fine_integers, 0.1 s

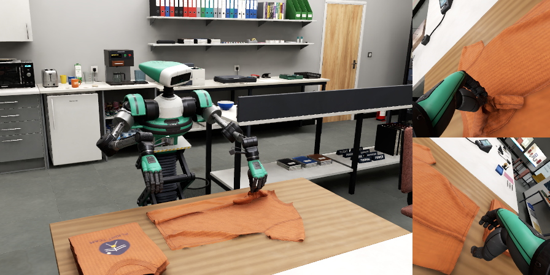R 672 -285 169, 1 0 -100, 100 -1 1, 57, tips 15 11 124, 21 83 125, 4 83 125, -12 83 122, -28 85 110. L 713 179 95, -18 1 -98, -98 2 19, 0, tips 15 -40 124, 23 -52 126, 5 -51 127, -13 -47 122, -27 -49 110. Base. Camera 2192 -777 819, -87 42 -26, 43 90 1
67247,-28474,16932,22274,22135,100,5663,1474,1111,12391,2123,8256,12517,401,8292,12540,-1216,8288,12194,-2782,8519,10954,71304,17920,9455,21087,-21507,-2128,0,1485,-3988,12439,2253,-5214,12610,518,-5060,12733,-1269,-4684,12180,-2727,-4923,10963,0,0,0

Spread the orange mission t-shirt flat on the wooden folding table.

67196,-28393,16986,22269,22139,101,5645,1478,1089,12391,2119,8276,12517,404,8304,12539,-1212,8307,12195,-2769,8490,10949,71313,18052,9420,21177,-21431,-2085,0,1974,-7685,10387,1865,-3117,11546,541,-3648,11889,-1267,-4757,12178,-2713,-4964,10961,-23,-1,0
